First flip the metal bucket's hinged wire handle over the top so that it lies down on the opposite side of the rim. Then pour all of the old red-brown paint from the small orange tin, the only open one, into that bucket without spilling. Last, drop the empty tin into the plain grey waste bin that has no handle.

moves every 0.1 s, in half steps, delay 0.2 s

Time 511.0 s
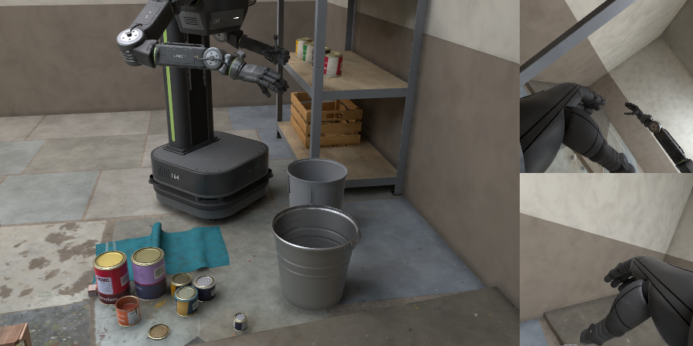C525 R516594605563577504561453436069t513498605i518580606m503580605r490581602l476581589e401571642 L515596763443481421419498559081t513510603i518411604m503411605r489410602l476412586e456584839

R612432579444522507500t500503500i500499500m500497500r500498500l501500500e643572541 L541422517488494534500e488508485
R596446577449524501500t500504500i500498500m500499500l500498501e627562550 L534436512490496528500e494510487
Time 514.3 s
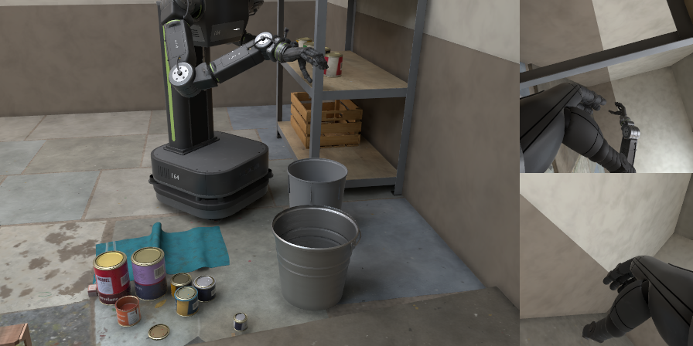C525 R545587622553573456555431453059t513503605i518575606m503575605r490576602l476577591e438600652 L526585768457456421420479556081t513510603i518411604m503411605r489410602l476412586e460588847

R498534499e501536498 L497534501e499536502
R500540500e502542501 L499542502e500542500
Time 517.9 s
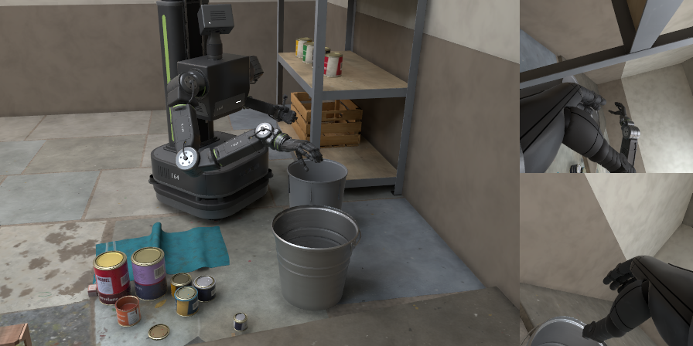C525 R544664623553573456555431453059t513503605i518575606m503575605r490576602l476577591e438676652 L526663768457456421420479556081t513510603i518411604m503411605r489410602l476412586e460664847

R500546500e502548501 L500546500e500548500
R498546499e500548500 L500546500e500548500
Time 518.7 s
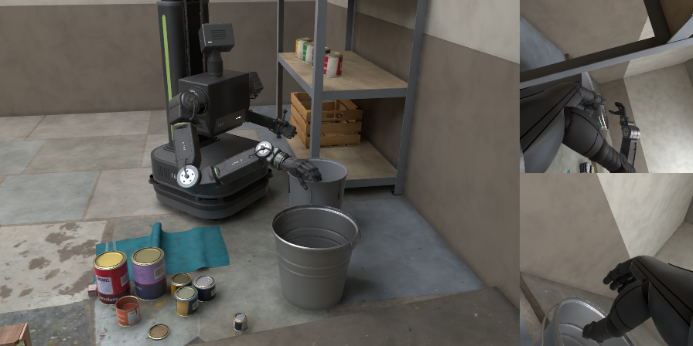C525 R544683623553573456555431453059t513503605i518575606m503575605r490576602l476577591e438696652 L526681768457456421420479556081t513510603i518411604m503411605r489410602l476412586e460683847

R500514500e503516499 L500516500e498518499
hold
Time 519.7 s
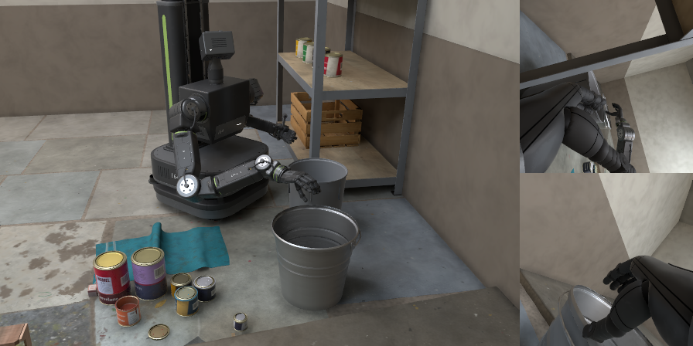C525 R544695622556569454550427453059t513503605i518575606m503575605r490576602l476577591e435706658 L526685768457456421420479556081t513510603i518411604m503411605r489410602l476412586e460688847

R501524479498506493500
R504500484498506495500
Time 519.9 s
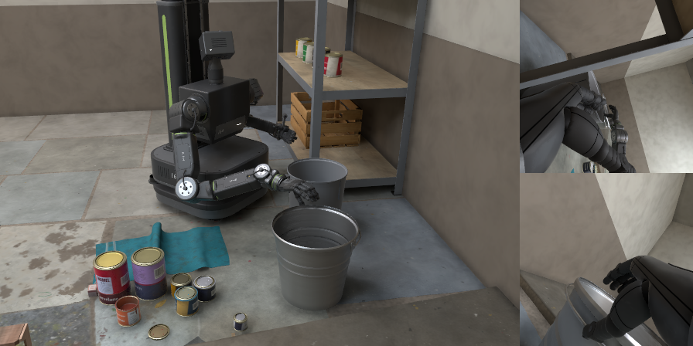C525 R543700621558567453547426453059t513503605i518575606m503575605r490576602l476577591e434707660 L526685768457456421420479556081t513510603i518411604m503411605r489410602l476412586e460688847

R506478494495504496500
R508466501495500496500
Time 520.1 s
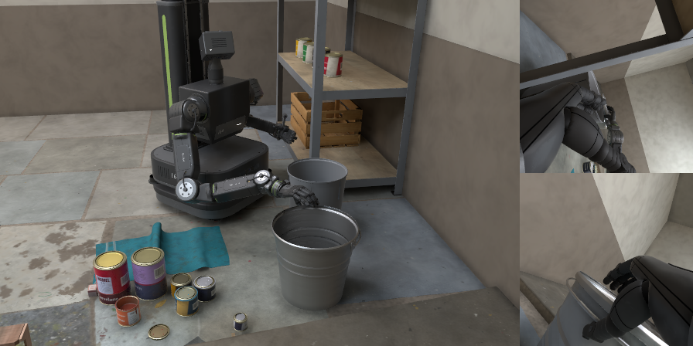C525 R544703618559565452544424452059t513503605i518575606m503575605r490576602l476577591e435709663 L526685768457456421420479556081t513510603i518411604m503411605r489410602l476412586e460688847

R507458505495500496500e509490486
R509456505t500498500i500499500m500499500r500498500l500499500
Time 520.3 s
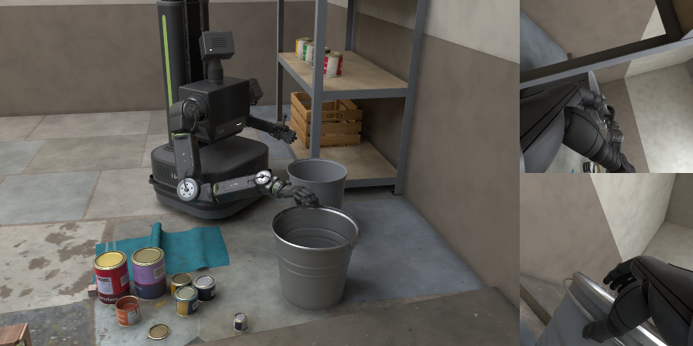C525 R544701618559563450543423453060t513502605i518575606m503575605r490576602l476577591e436709663 L526685768457456421420479556081t513510603i518411604m503411605r489410602l476412586e460688847

R511456500496502499500t500506500i500498500m500498500r500494500l500495501
R510458495497502497500t501516500i500493500m500495500
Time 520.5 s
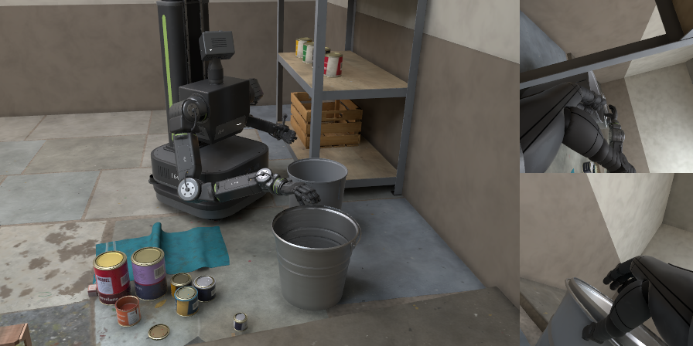C525 R545698618560562450542422454060t513502605i518575606m503575605r490576602l476577591e436708662 L526685768457456421420479556081t513510603i518411604m503411605r489410602l476412586e460688847

R507464488499502497500t501529497i500487499m500493499
R499472480505504498500t501531496i500486499m500493499
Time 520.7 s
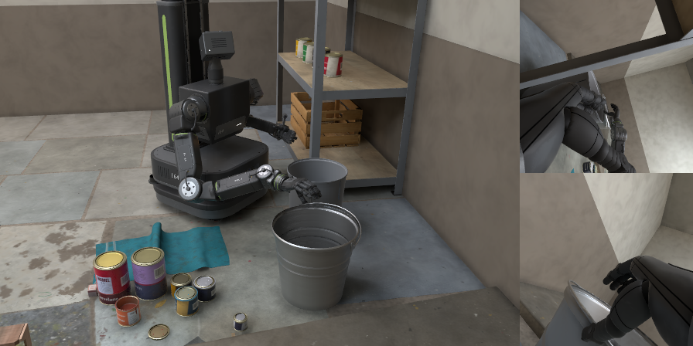C525 R546695618560561449542421454061t513501605i518575606m503575605r490574602l477575591e438707660 L526685768457456421420479556081t513510603i518411604m503411605r489410602l476412586e460688847

R479472469515506495500t500522496i500491499
R460468462524508492500t498483501i500506500m500501501
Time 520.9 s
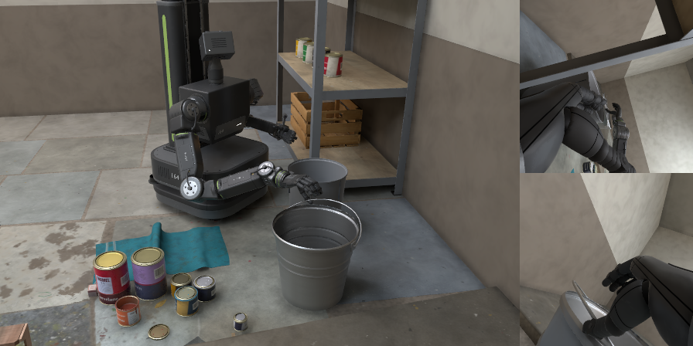C525 R547691618560560448540421455045t514512605i518569606m503571605r490571602l476572592e439706660 L526685768457456421420479556081t513510603i518411604m503411605r489410602l476412586e460688847

R449468458533510491500t497473502
R447470458538510490500t497470501
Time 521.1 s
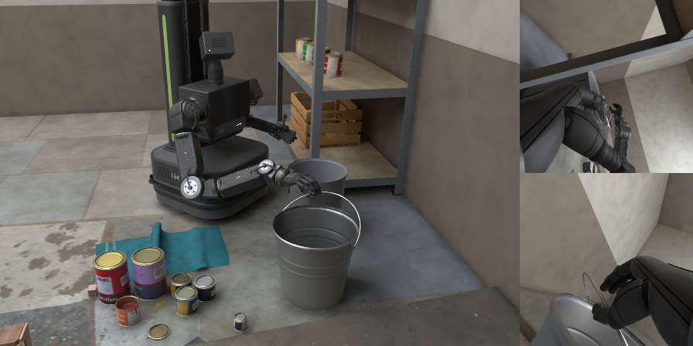C525 R545688614560562450538423449019t515531602i518560605m503567604r490571602l476572592e438705657 L526685768457456421420479556081t513510603i518411604m503411605r489410602l476412586e460688847

R452476457540510489500t498481498e477482475
R454482456540508489500
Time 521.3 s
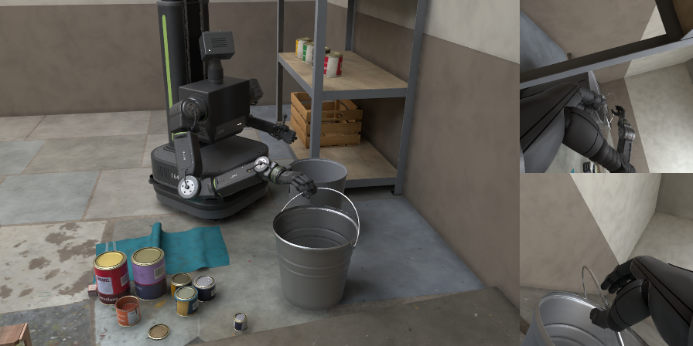C525 R541686611561565454535426442039t513515605i518566605m503569605r490571602l476572592e437704656 L526685768457456421420479556081t513510603i518411604m503411605r489410602l476412586e460688847

R458488457542508490500t499496499
R460490458541508492500t500501500
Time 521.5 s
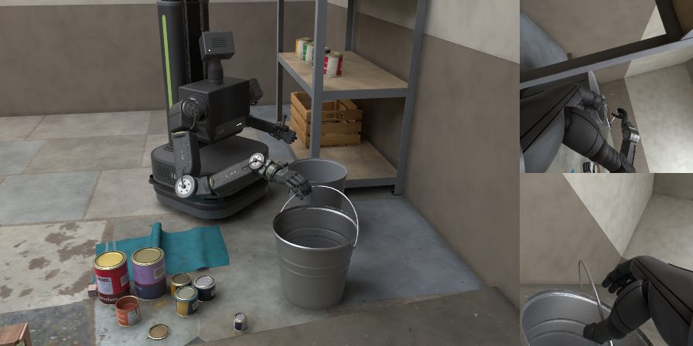C525 R536684607562569462529435430057t512499603i518569605m503569605r490571602l476572592e434701653 L526685768457456421420479556081t513510603i518411604m503411605r489410602l476412586e460688847

R462494457541508492500t500505501
R463498455541508492500t500507501
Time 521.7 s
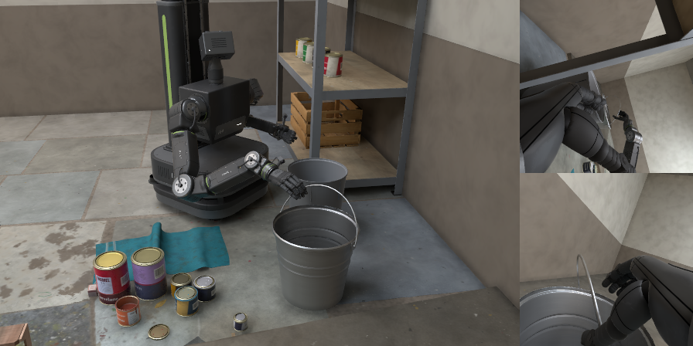C525 R533683604563571468527441423059t512497603i518569605m503569605r490571602l476572592e433701652 L526685768457456421420479556081t513510603i518411604m503411605r489410602l476412586e460688847

R466504454541508493500t500508501
R466506452541508493500t500508501
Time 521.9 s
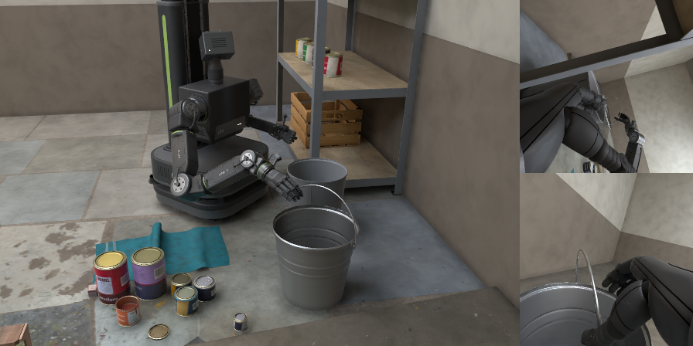C525 R529683600565573476523451416058t512499603i518569605m503569605r490571602l476572592e432699650 L526685768457456421420479556081t513510603i518411604m503411605r489410602l476412586e460688847

R466512452543508494500
R467516450543508494500t500504500
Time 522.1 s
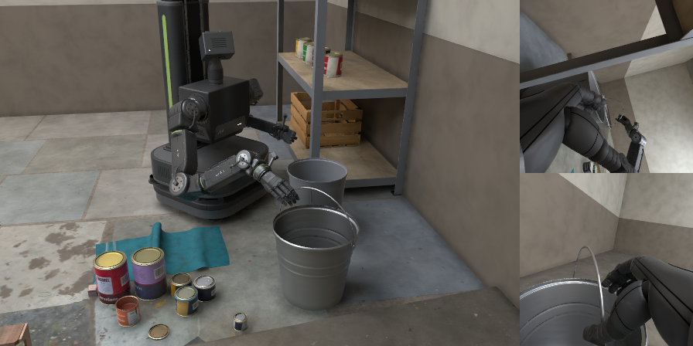C525 R526683595566574486519465408052t512504604i518569605m503569605r490571602l476572592e432697648 L526685768457456421420479556081t513510603i518411604m503411605r489410602l476412586e460688847

R467522450542508496500
R466526447540508495500
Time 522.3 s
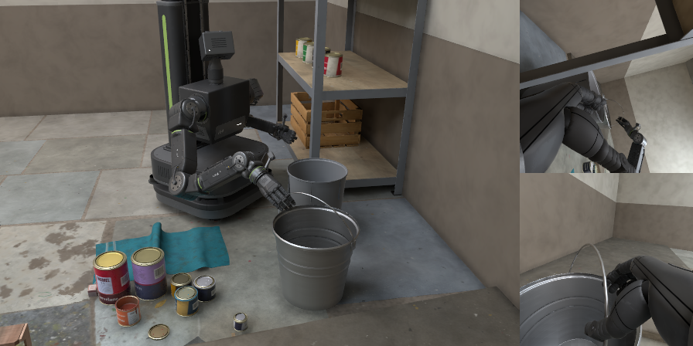C525 R523684591568574495516478404049t512508605i518569605m503569605r490571602l476572592e432696647 L526685768457456421420479556081t513510603i518411604m503411605r489410602l476412586e460688847

R464530447540508495500
R464532447539508497500t500497500i500503500m500503500r500502500l501502500
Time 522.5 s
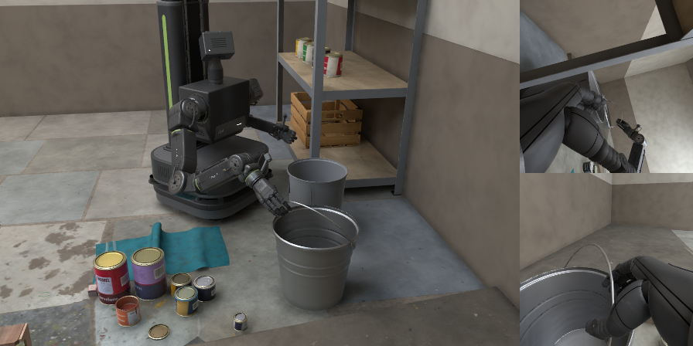C525 R520686588568573501515488402047t512509604i518569605m503569605r490571602l476572592e432695646 L526685768457456421420479556081t513510603i518411604m503411605r489410602l476412586e460688847

R465526451536506500500
R465516455529504502500r500502500
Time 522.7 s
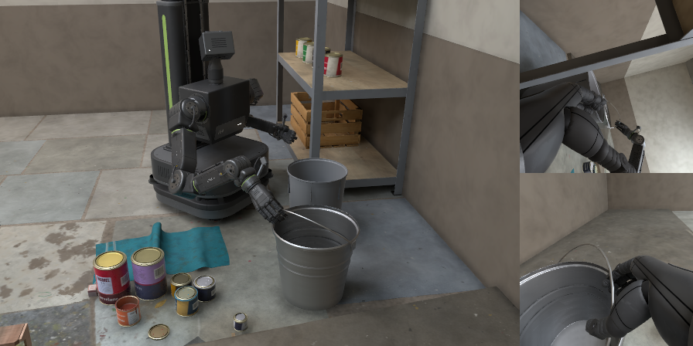C525 R517689583570571509512500401047t512509604i518569605m503569605r490571602l476572592e432693645 L526685768457456421420479556081t513510603i518411604m503411605r489410602l476412586e460688847

R464512464518502502500
R464516470509500505500
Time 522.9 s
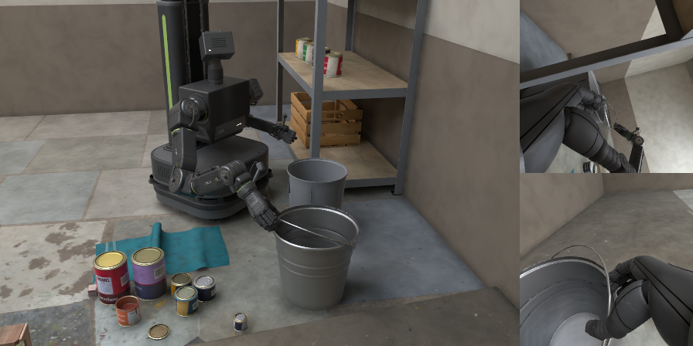C525 R514692578570569516510513401051t512508604i518571605m503571605r490572602l477574592e433691643 L526685768457456421420479556081t513510603i518411604m503411605r489410602l476412586e460688847

R463520474502498507500
R462522476499496508500l500501500
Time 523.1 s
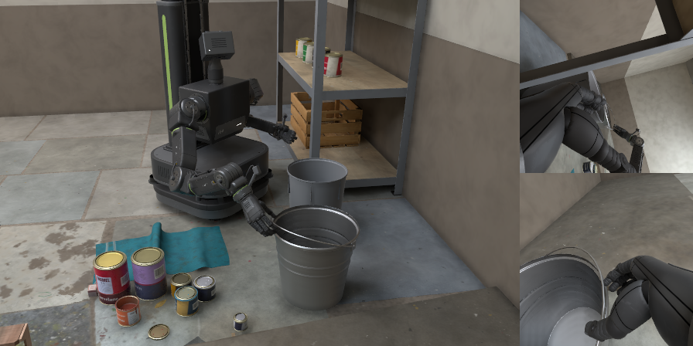C525 R511693575570568521510520402052t512507604i518572605m503572605r490573602l477574592e433689642 L526685768457456421420479556081t513510603i518411604m503411605r489410602l476412586e460688847

R459524477497496508500
R463524478497496508500
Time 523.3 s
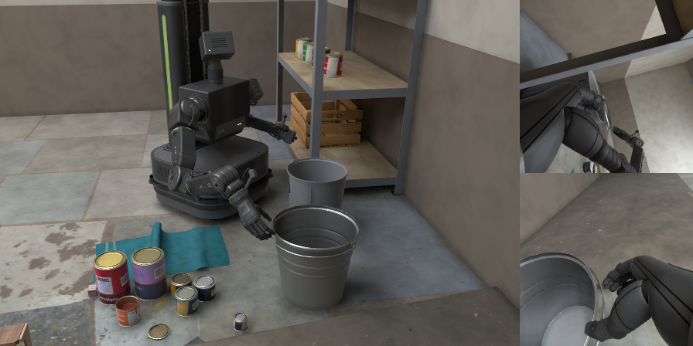C525 R508695572568570522510521403053t512507604i518572605m503572605r490573602l477574592e432688641 L526685768457456421420479556081t513510603i518411604m503411605r489410602l476412586e460688847

R476516485
R488506493499498504500
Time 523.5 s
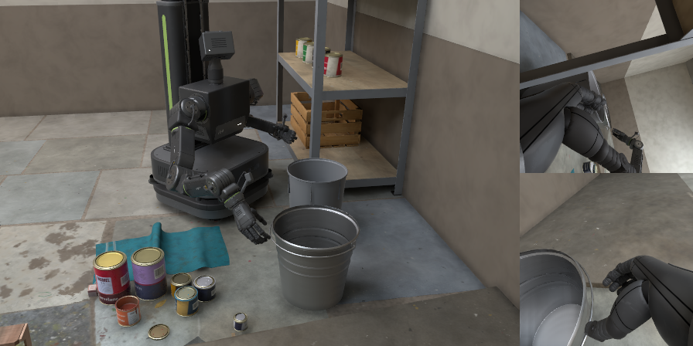C525 R504697570566571523511521403053t512506604i518572605m503572605r490573602l477575592e430687640 L526685768457456421420479556081t513510603i518411604m503411605r489410602l476412586e460688847

hold
hold
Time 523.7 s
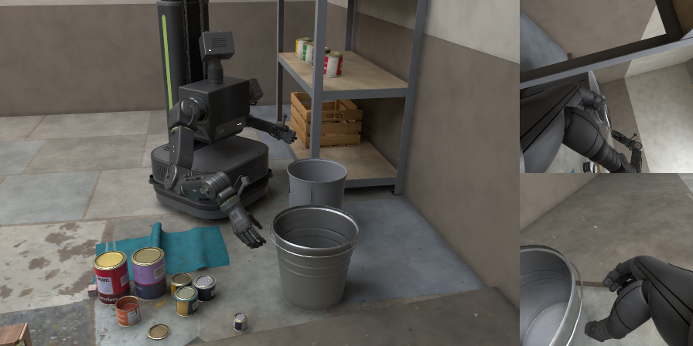C525 R501700569565572523511521403053t512506604i518572605m503572605r490573602l477575592e429687640 L526685768457456421420479556081t513510603i518411604m503411605r489410602l476412586e460688847

hold
hold
